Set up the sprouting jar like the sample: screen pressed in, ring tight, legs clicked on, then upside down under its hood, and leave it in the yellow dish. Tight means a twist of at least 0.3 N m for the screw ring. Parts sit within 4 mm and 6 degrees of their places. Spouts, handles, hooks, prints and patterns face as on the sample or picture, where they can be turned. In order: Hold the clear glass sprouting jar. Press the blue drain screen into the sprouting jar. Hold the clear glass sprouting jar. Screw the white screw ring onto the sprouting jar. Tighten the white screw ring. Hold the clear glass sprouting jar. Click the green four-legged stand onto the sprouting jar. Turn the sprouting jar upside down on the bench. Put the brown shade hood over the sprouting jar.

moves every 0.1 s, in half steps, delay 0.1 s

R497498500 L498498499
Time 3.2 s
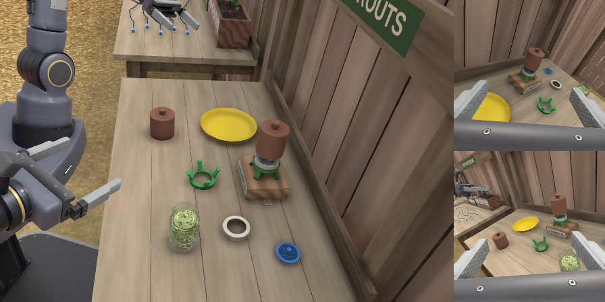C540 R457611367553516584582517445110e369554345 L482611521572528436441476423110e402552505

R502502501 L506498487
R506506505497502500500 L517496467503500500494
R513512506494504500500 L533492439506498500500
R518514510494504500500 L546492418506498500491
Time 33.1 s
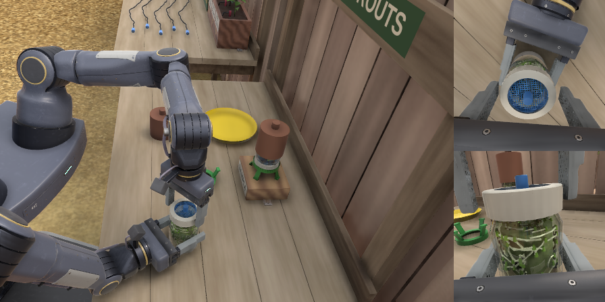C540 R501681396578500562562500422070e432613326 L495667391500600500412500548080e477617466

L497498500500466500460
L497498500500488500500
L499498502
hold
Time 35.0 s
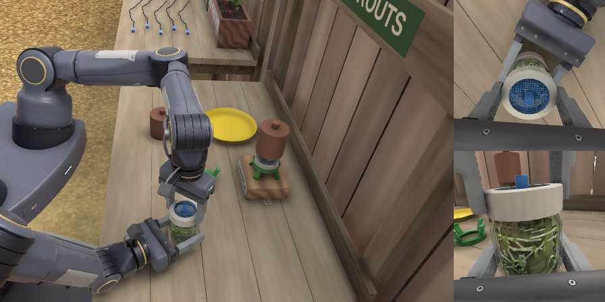C540 R501681396579500561561500421070e432614326 L495667391500600500412500548068e477616466

hold
hold
L499498502500500500511
L499496502500500500515
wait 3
L497496503
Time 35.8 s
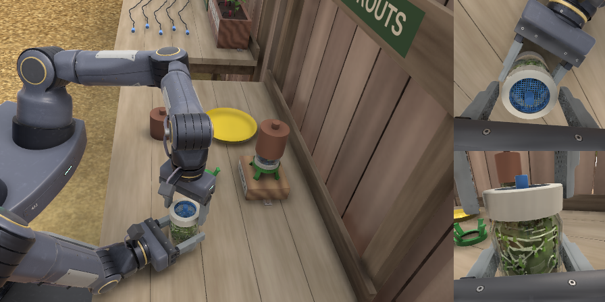C540 R501681396579500561561500421070e432614326 L495666391500600500412500547083e477616466

L498480509497494497500
L500462521495482493503
L505458554489458488500
L508470583483436483503
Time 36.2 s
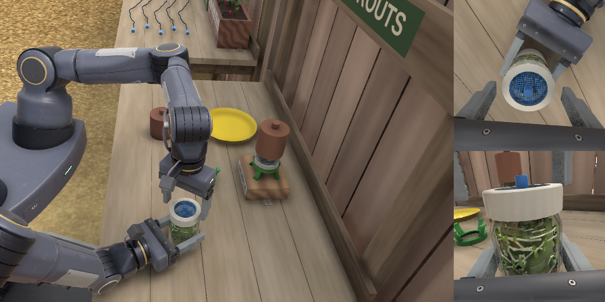C540 R501681396579500561561500421070e432614326 L496661393503600498408504540086e477612473

L512488604477420481500e487486633
L510504606474418481503e477496635
L510518603472420484500e467504632
L509526601468422486503e457508629
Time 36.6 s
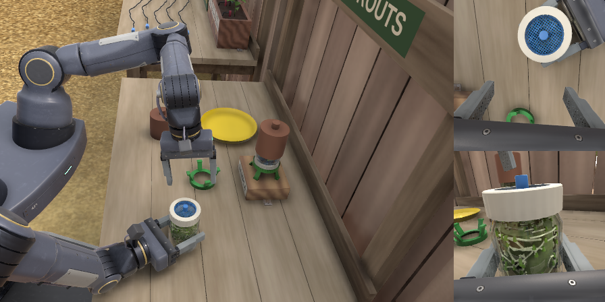C540 R501681396579500561561500421070e432614326 L498660414521597488403519483092e472610502

L508532599463424487500e451520621
L508538599462426489500e443528617
L506546592461432491500e439542606
L506548586462440492503e438552592
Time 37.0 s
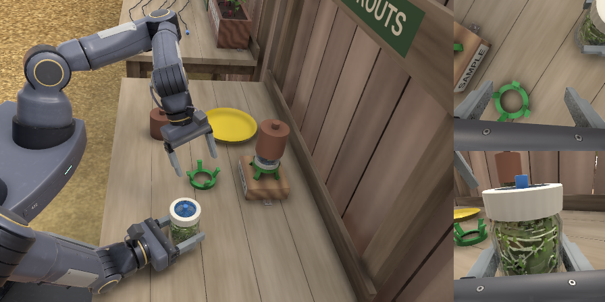C540 R501681396579500561561500421070e432614326 L501667435539590479429514431095e461616527

L504542564470456495500
L501530540481472497500
L500520521490484499500
L499510510496492499500
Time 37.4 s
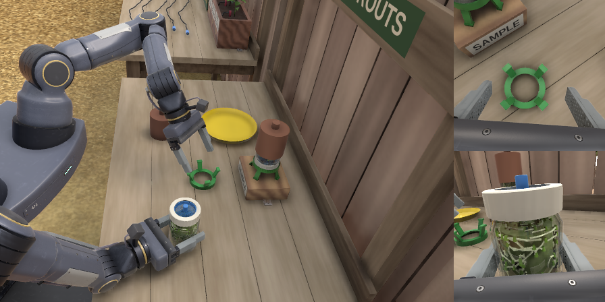C540 R501681396579500561561500421070e432614326 L502675446548584475451502413098e453622537

hold
hold
L499498502
hold
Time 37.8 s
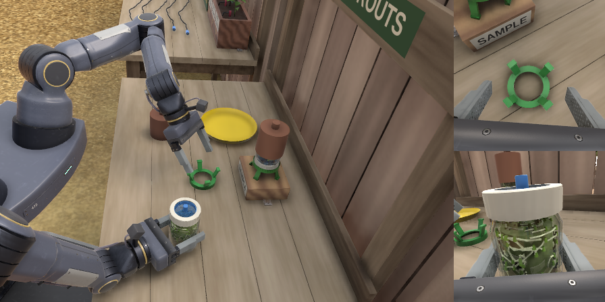C540 R501681396579500561561500421070e432614326 L502676448549583475454500411098e452624538

L500500500500500500497
L507512495
L513530490
L517548489
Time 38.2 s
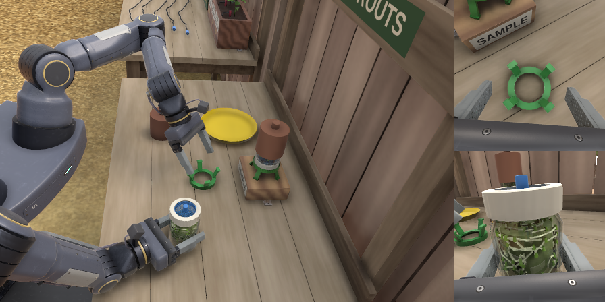C540 R501681396579500561561500421070e432614326 L504679447549584475454500411098e453626537

L517558489500500500496e517546486
L511552493e510546488
L505540497
L501520498
